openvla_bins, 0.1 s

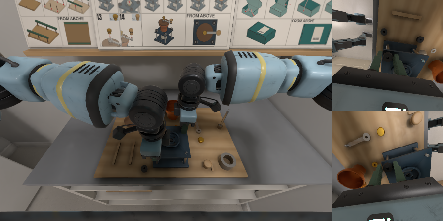R 71 64 470, 0 70 71, -7 71 -70, 32. L -35 139 397, 0 70 72, 7 -71 70, 32. Base. Head 0 46. Camera 1352, 0 -70 -72

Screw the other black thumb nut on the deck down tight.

128 128 128 128 98 97 73 128 128 128 129 99 98 73 128 128 128 128 128
